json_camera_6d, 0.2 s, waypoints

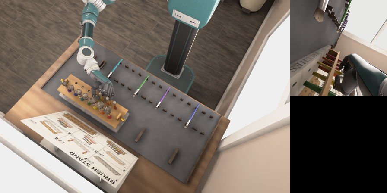R -197 21 1032, -14 98 -13, 99 14 -1, 9, tips 17 30 106, 18 63 107, 7 44 72, -9 41 63, -22 39 58. Base. Camera 1083, 6 -38 -92
{"arm": {"position": [-0.197, 0.021, 1.032], "rotation": [-0.011, 0.127, 0.992, 0.990, 0.138, -0.007], "gripper": 0.009, "thumb": [0.017, 0.030, 0.106], "index": [0.018, 0.063, 0.107], "middle": [0.007, 0.044, 0.072], "ring": [-0.009, 0.041, 0.063], "little": [-0.022, 0.039, 0.058]}, "base": [0.000, 0.000, 0.000]}

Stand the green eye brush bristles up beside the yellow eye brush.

{"arm": {"position": [-0.193, -0.002, 1.035], "rotation": [-0.007, 0.129, 0.992, 0.991, 0.136, -0.011], "gripper": 0.008, "thumb": [0.017, 0.031, 0.106], "index": [0.017, 0.064, 0.107], "middle": [0.007, 0.044, 0.074], "ring": [-0.009, 0.041, 0.066], "little": [-0.021, 0.040, 0.058]}, "base": [0.000, 0.000, 0.000]}
